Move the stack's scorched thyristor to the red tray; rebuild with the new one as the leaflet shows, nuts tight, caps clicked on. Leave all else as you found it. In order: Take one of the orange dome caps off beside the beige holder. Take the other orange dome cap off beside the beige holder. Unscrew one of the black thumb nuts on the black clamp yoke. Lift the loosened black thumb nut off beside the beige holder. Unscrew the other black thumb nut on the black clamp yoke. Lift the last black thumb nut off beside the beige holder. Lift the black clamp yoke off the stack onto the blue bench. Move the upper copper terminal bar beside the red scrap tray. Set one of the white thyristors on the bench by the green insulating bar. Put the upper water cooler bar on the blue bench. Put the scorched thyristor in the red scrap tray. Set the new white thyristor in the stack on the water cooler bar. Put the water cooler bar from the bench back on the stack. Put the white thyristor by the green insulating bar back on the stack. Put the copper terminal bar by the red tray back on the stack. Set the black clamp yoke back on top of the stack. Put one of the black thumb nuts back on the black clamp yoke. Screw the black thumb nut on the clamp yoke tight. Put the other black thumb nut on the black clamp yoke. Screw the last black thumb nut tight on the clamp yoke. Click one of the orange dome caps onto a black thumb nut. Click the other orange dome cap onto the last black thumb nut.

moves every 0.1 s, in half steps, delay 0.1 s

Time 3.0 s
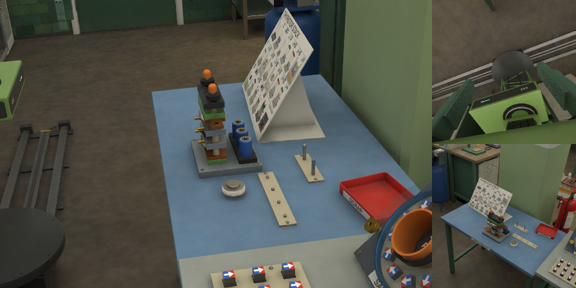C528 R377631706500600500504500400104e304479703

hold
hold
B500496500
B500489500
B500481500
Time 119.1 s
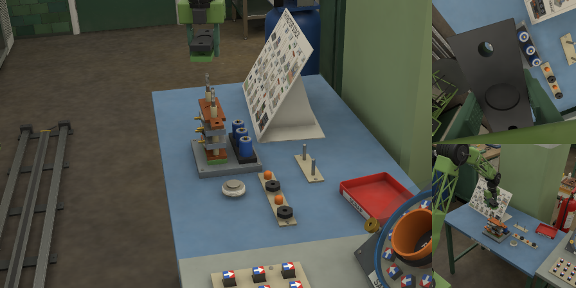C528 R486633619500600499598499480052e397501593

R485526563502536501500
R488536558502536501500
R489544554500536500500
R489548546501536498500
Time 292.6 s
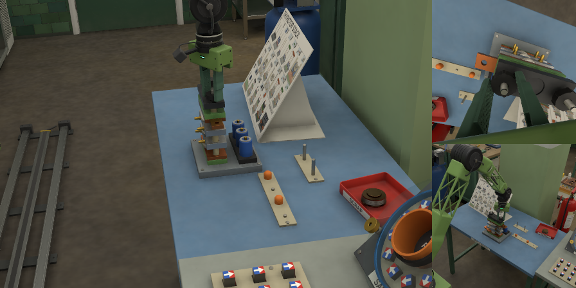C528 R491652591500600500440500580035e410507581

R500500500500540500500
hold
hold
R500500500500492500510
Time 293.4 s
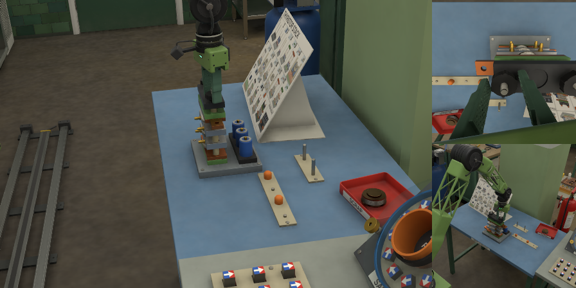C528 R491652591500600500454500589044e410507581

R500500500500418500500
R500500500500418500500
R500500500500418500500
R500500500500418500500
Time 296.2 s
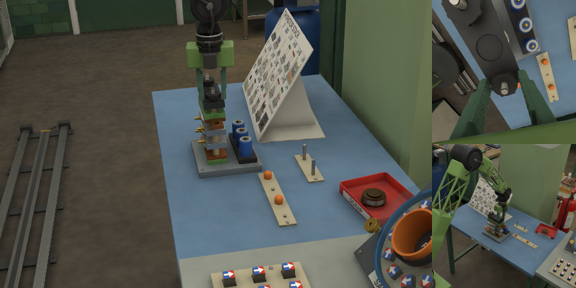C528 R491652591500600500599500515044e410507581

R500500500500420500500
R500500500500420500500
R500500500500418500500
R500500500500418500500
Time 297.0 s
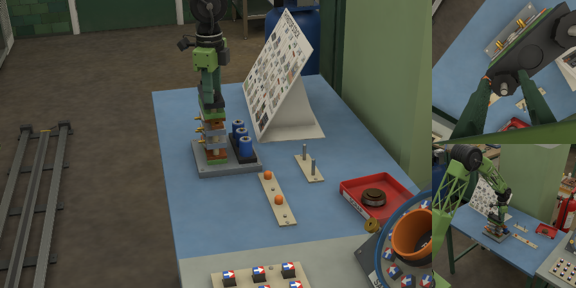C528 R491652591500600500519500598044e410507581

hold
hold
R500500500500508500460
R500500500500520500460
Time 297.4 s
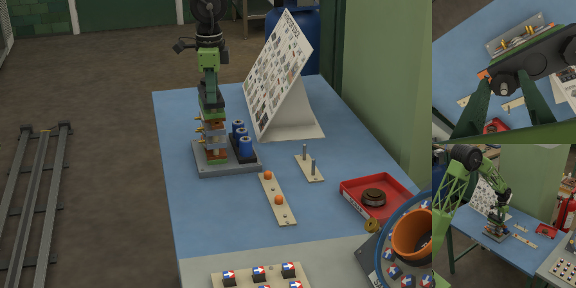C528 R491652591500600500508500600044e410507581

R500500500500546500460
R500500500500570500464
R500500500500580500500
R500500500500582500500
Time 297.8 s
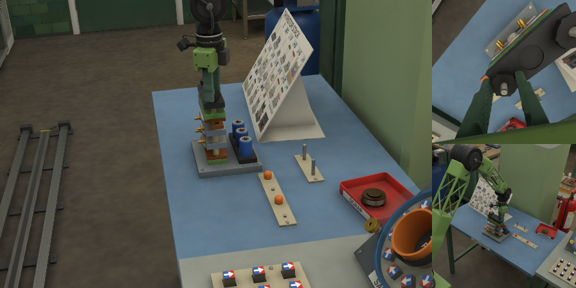C528 R491652591500600500539500592035e410507581

R500500500500582500500
R500500500500582500500
R498500499500582500500
R498500499500582500500
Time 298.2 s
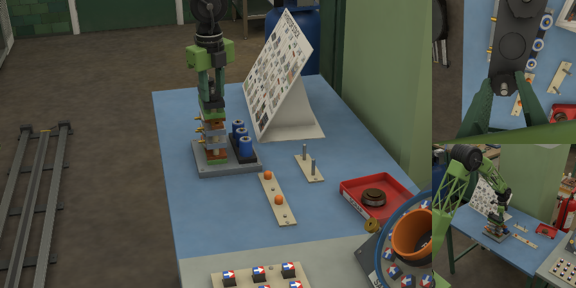C528 R491652591500600500585500552035e410507581

R498500499500582500500
R498500499500582500500
R498500499500582500500
R498500499500582500500
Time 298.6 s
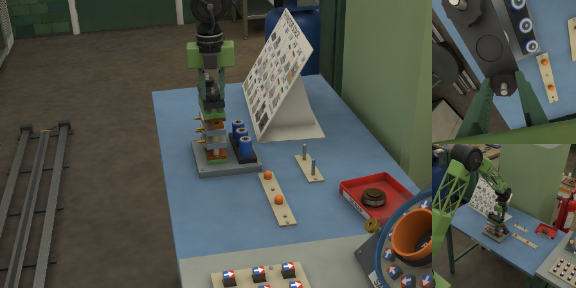C528 R492652591500600500599500485035e410507581

R498500499500582500500
R498500499500582500500
R498500499500584500500
R498500499500584500500
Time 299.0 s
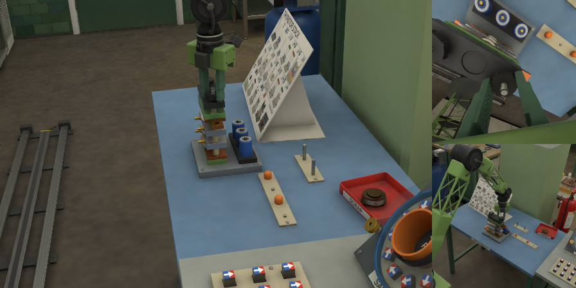C528 R492652591500600500572500430035e410507581

R498500499500582500500
R497500500500582500500
R497500500500582500500
R497500500500582500500
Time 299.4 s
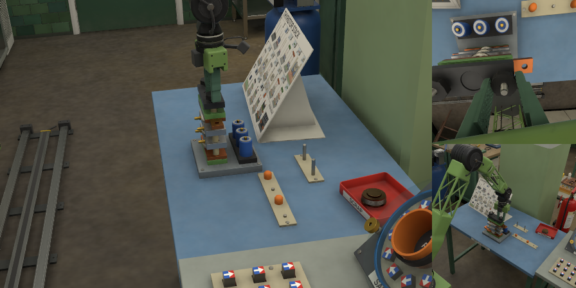C528 R492652591500600500525500403035e410507581

R497500500500582500500
R497500500500582500500
R497500500500582500500
R497500500500582500500
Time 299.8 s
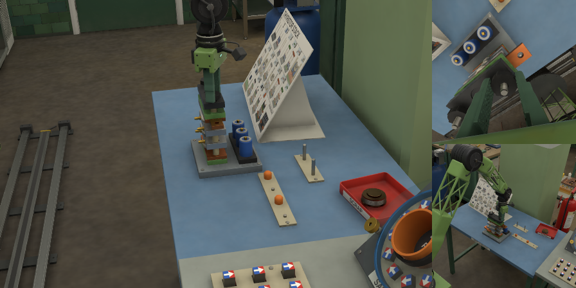C528 R492652591500600500464500407035e410507581

R497500500500582500500
R497500500500582500500
R497500500500582500500
R497500500500582500500
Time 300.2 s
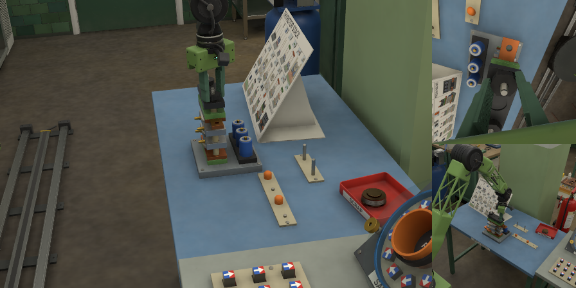C528 R492652591500600500416500445035e410507581

R499500502500582500500
R499500502500582500500
R499500502500584500500
R499500502500586500500
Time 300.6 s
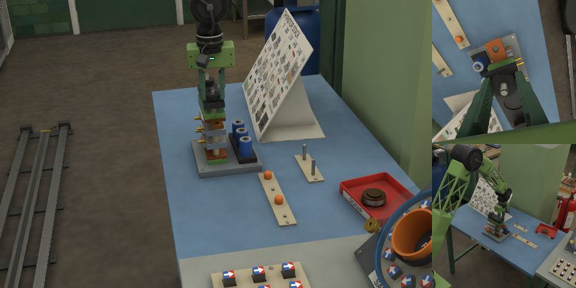C528 R491652591500600500400500510035e410507581

R498500499500586500500
R498500499500582500500
R497500500500574500500
R499500502500560500500
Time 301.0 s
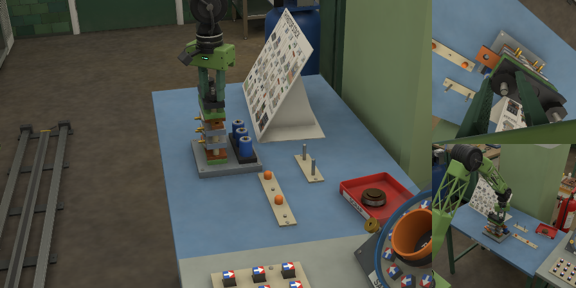C528 R491652591500600500419500559035e410507581

R498500499500544500500
R498500499500530500500
hold
hold
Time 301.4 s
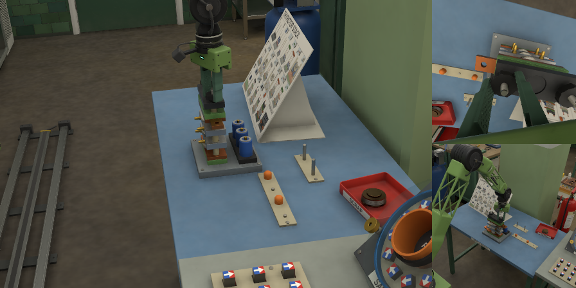C528 R491652591501600500443500582034e410507581

R499500502500504500512
hold
hold
hold
hold
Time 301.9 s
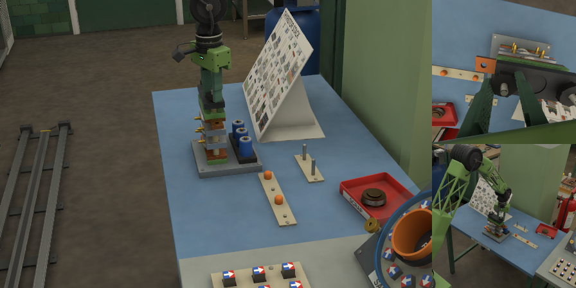C528 R491652591501600500444500583034e410507581

hold
hold
R501484498
R500462500
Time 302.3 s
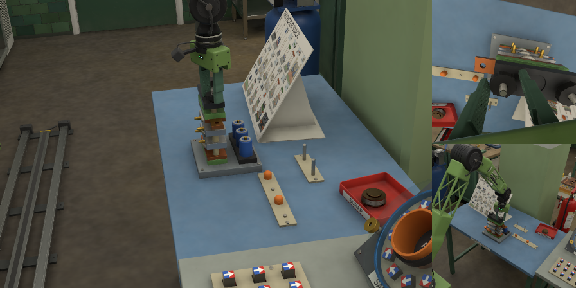C528 R491652591500600500445500583046e410507581

R500442500
R503434500
R516450492
R532476483
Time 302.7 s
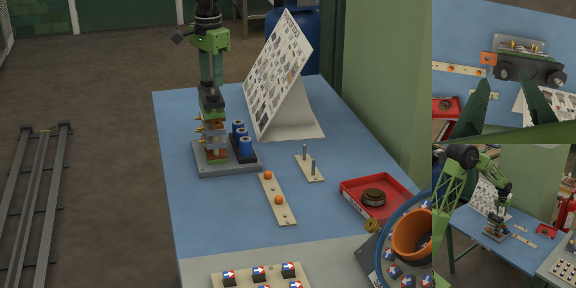C528 R492639591501600500445500583046e404503580

R552510471
R568534462
R574556461
R570568464
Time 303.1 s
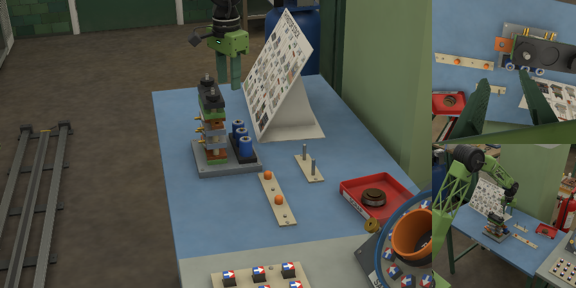C528 R504643584500600500445500583046e411507577

R561576465
R556584469
R548590473
R539594479
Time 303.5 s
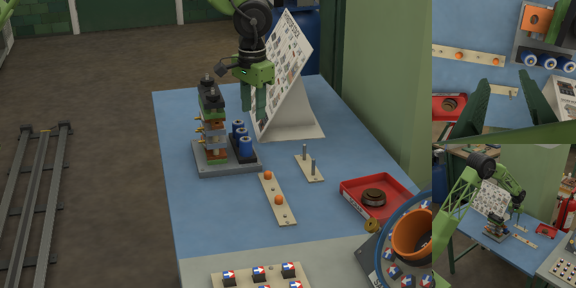C528 R517660577500600500445500583046e427520574

R530596485
R522594489
R513580492
R505558496
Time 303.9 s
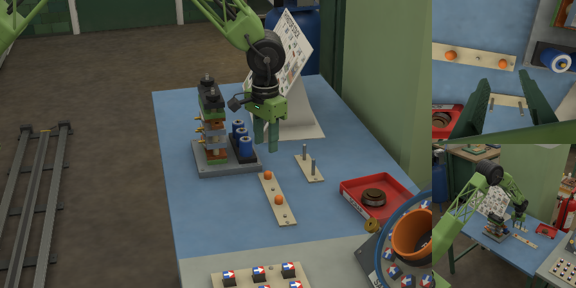C528 R523681574500600500445500583046e441533572

R501532498
R500512500
hold
hold
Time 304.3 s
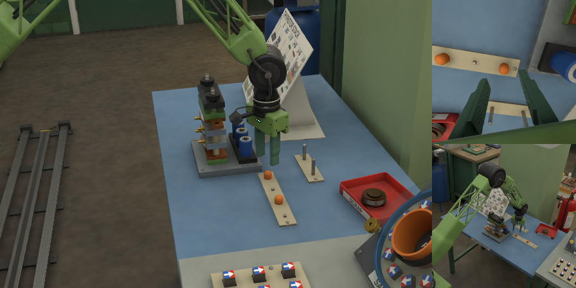C528 R524687573500600500445500583046e446538572

R500514500500500500490
R500532500
R501548498
R500552500
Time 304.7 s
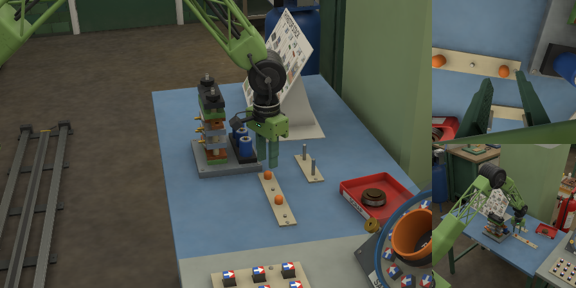C528 R524693573500600500445500583036e448541572

R502542501
R500530500
R500516500
hold
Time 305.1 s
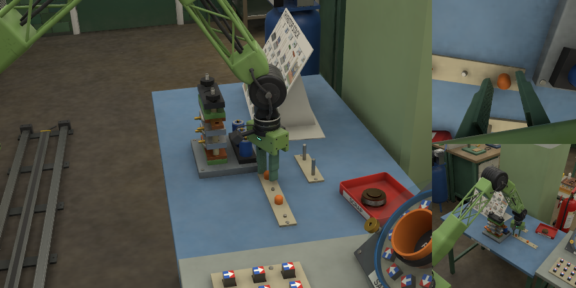C528 R524700573500600500445500583036e452545572

hold
hold
R500500500502500501464
hold
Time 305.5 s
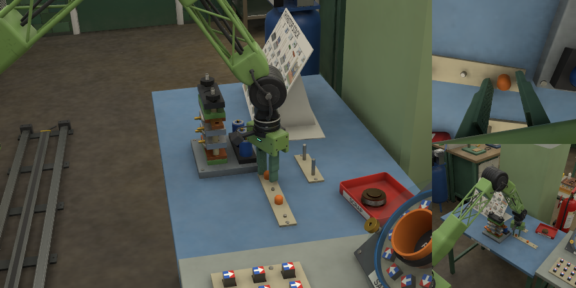C528 R524700574500600500445500583036e452546572

hold
hold
hold
hold
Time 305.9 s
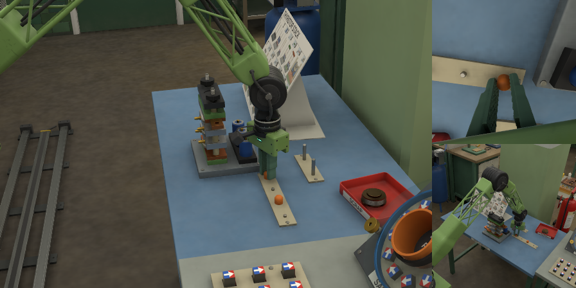C528 R524700574500600501445499583019e452546572

R500496500
R500476500
R499452502
R493424507
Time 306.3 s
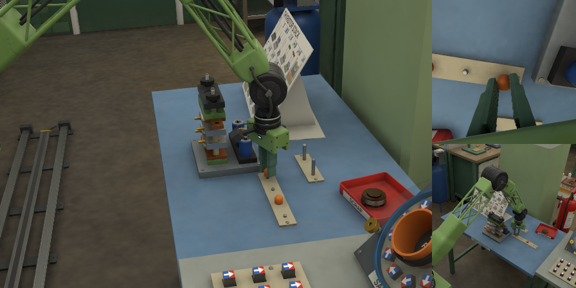C528 R524696574500600501445499583019e451544572

R484410516499500502500
R475402529
R467406540
R459412547
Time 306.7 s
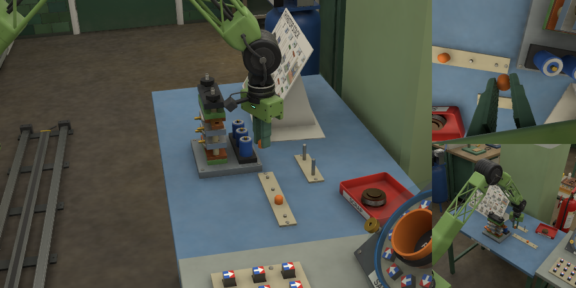C528 R520677578500600500445500583019e441533574

R457414550
R455420554
R450424557
R450426560
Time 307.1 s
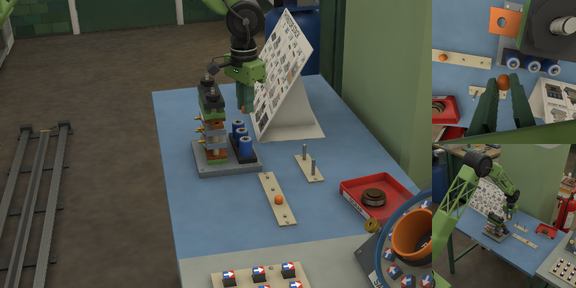C528 R510658589500600500445500583019e426519580

R449428562
R445432564
R445436564
R445444564
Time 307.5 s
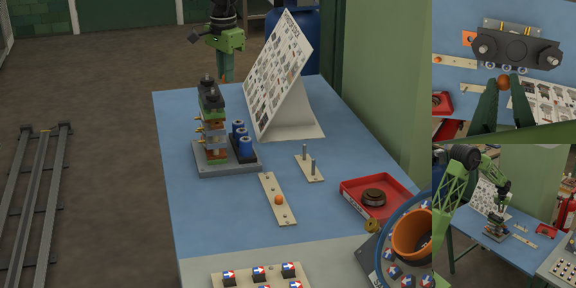C528 R498643603500600500445500583019e411509586

R447454561
R459474547
R475494532
R490504515
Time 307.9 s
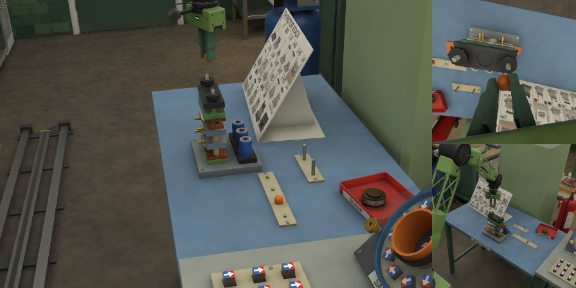C528 R488635615500600500445500583019e400502591

hold
hold
hold
R500524500
R501546498
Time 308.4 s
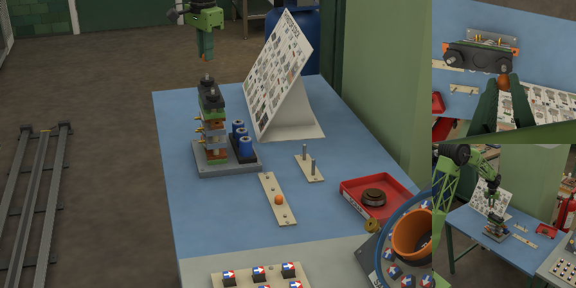C528 R487636616500600500445500583019e400502592

R503552500
R500540500
R498534499
R500530500
